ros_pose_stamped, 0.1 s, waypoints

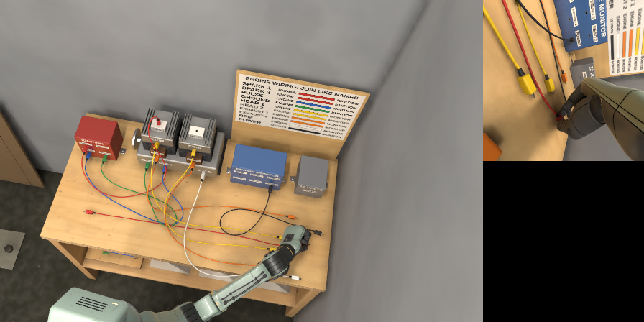R 615 -420 19, 17 -60 -78, 97 23 4, 0, tips 16 44 148, 22 69 150, 8 53 82, -13 48 73. Base. Camera 36 -247 1746, 43 8 -90, 30 -95 6
pose: {position: {x: 0.6155, y: -0.4199, z: 0.0186}, orientation: {x: 0.589, y: 0.738, z: -0.189, w: 0.269}}
gripper: {position: 0.0000}
thumb: {thumb_x: 0.0158, thumb_y: 0.0444, thumb_z: 0.1476}
index: {index_x: 0.0222, index_y: 0.0695, index_z: 0.1503}
middle: {middle_x: 0.0079, middle_y: 0.0528, middle_z: 0.0816}
ring: {ring_x: -0.0135, ring_y: 0.0484, ring_z: 0.0727}
base: {forward: 0.0000, left: 0.0000, turn_left: 0.000}

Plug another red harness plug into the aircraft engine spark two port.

pose: {position: {x: 0.6151, y: -0.4203, z: 0.0137}, orientation: {x: 0.592, y: 0.737, z: -0.192, w: 0.265}}
thumb: {thumb_x: 0.0254, thumb_y: 0.0775, thumb_z: 0.1326}
index: {index_x: 0.0282, index_y: 0.0346, index_z: 0.1328}
middle: {middle_x: 0.0078, middle_y: 0.0528, middle_z: 0.0788}
ring: {ring_x: -0.0135, ring_y: 0.0494, ring_z: 0.0707}
base: {forward: 0.0001, left: 0.0000, turn_left: -0.001}
